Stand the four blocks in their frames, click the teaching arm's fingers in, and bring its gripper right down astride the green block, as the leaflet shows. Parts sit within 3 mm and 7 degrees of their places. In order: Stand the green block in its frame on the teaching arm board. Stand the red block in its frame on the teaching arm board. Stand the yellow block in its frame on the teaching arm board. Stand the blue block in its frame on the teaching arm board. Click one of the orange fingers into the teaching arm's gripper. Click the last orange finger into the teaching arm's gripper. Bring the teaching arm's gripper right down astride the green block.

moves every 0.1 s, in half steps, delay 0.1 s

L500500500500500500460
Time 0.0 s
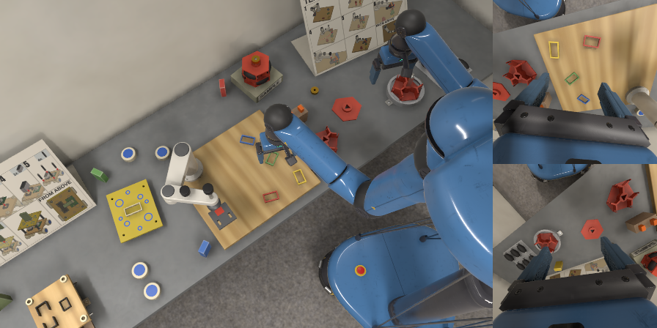C566 R598787448500600500402500479094e651753393 L511808393500600500402500478094e569769343

R516500499505502503500 L500484500503500503460
R538500496510506508500 L498462502508500510460
R558500494515510513500 L497442503514500515463
R570500491518510517500 L497432503516500519500
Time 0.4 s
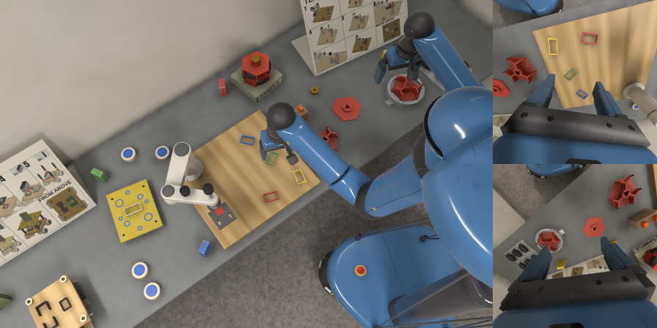C566 R603787448496600505402497482094e655757390 L510803394495600504402496478065e570770342

R564500492517510515500 L498438502514500517500
R546500494513508512500 L498454502511500512500
R524502499508504507500 L497476503508500507500
R506502501 L496494501
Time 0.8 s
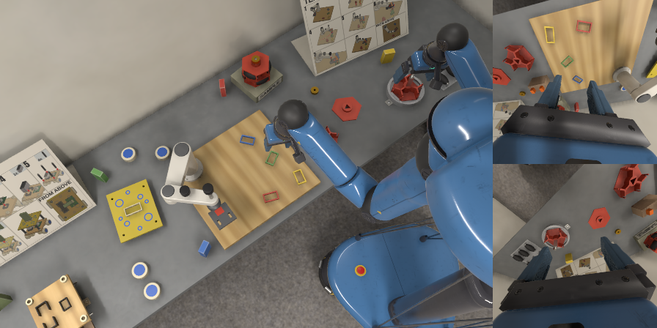C566 R616787446486598517402488487094e667765380 L510791394484598514403487478050e573770340

hold
hold
hold
L502498500 B500502500
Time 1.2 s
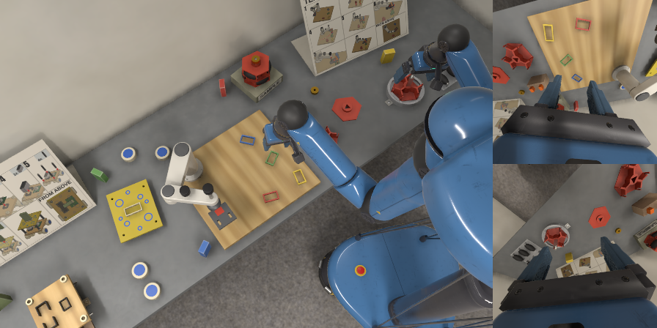C566 R616787446486597518402488487094e668765379 L509791394483598515403487477050e573770339

B501509500
B503518500
B504526500
B505534500
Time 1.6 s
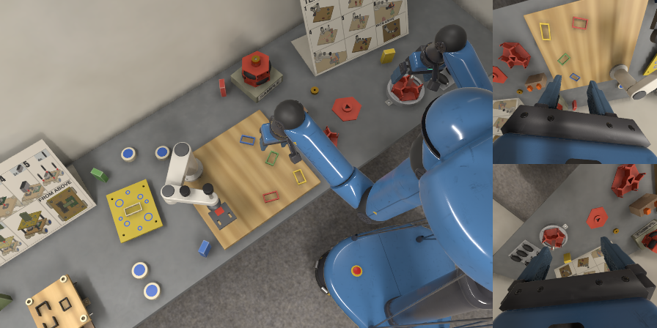C566 R612787446486597518402488487094e664765379 L505790394483597515404486477050e569770339

B507541499
B508547499
B508551500
B508555500
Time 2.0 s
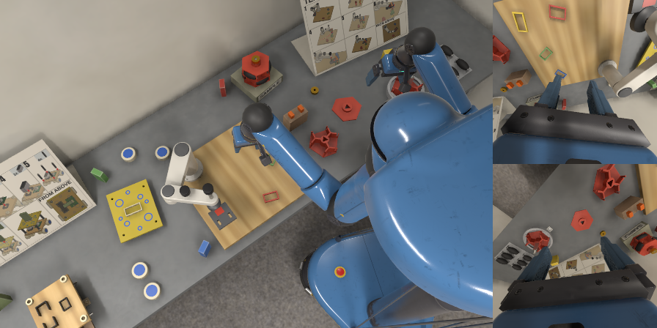C566 R591787445486597518402488487094e647765378 L485791393483598515403487478050e551770338

B509557499
B509559499
B509558499
B508557499
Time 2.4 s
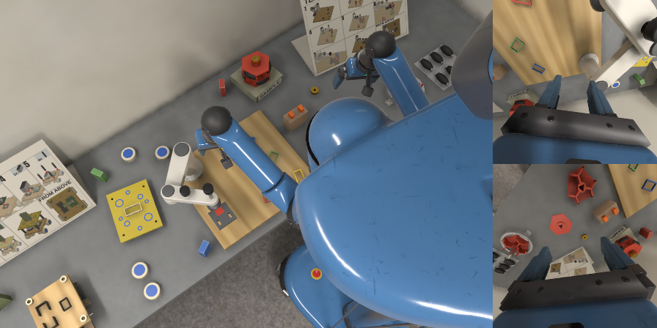C566 R566787443486597518401488488094e621765376 L459791392484598515403487478050e526770337

B508553500
B508549500
B507544500
B505538499
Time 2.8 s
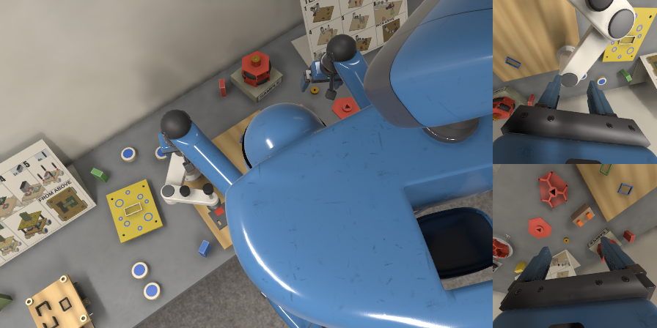C566 R542787442486597518401489488094e597765375 L435791390484598515403487478050e502770336

B504530499
B504522500
B503514500
hold
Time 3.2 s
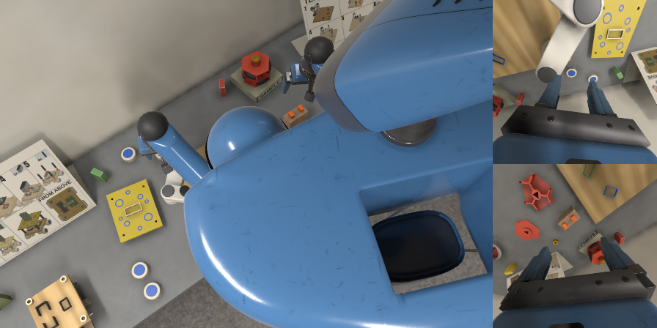C566 R529787441487597518401489488094e583765374 L423791390484598515403487478050e487770335

hold
hold
hold
hold
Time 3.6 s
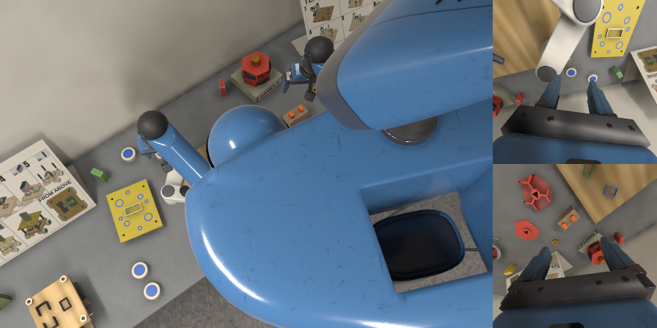C566 R530787441486597518401488488094e582765374 L423790390484598515403487478050e486770335

hold
hold
hold
hold
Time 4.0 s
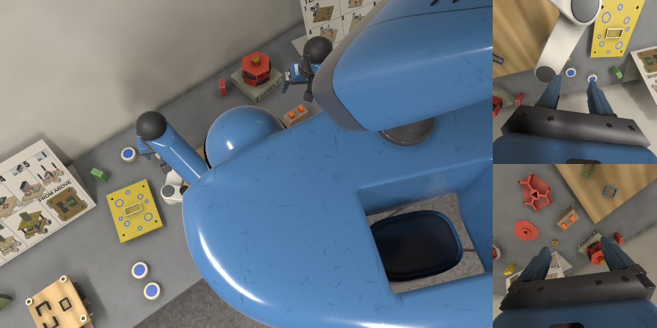C566 R529787441486597518401488488094e582765374 L423791390484598515403487478050e486770335

hold
L487490488505494505500
L467482472510488508500
L444484451510482506500
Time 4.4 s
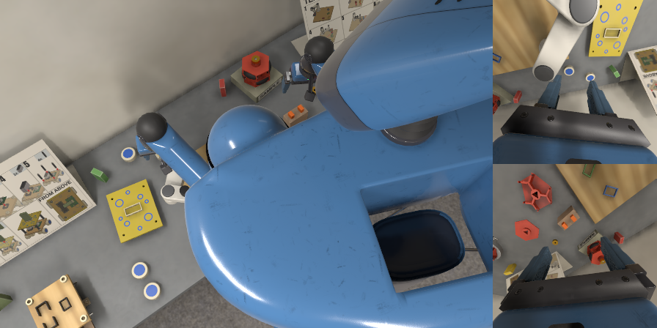C566 R530787441486597518401488488094e582765374 L421789388481597517404485475050e487770334

L426492432507476503500
L420496423504474499500
L420500423503476497500
L417504428504474499500
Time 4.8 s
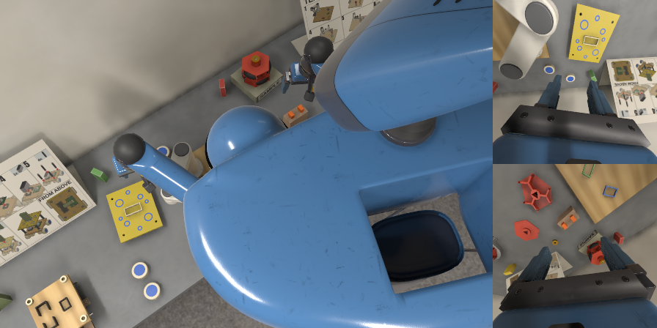C566 R530787441486597518401488488094e582765374 L405787373477596518410486458050e483770333

L415512437504472499500
L413528466504470499500
L416544500506468499500
L430558536506470501500
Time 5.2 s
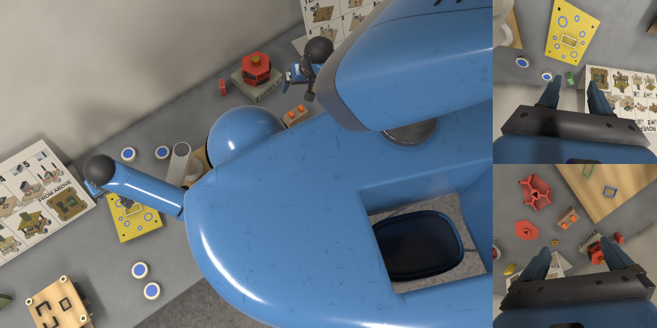C566 R530787441486597518401488488094e582765374 L389791363475595517420489441050e473768333

L441566560507474503500
L448568573507476503500
L451566576509476502500
L451566576509476504500
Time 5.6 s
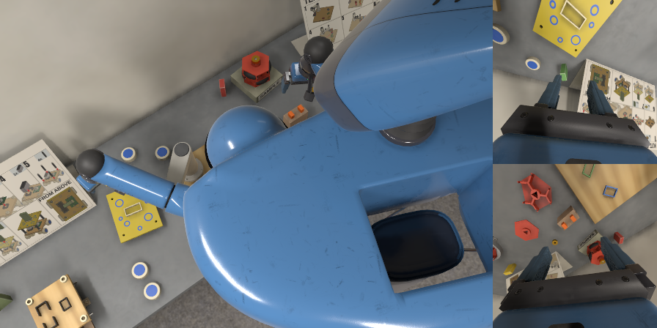C566 R530787441486597518401488488094e582765374 L373807376471594516435493424050e465765338

L452568574509476504500
L454568571509476502500
L459564564509478502500
L472554549509484502500
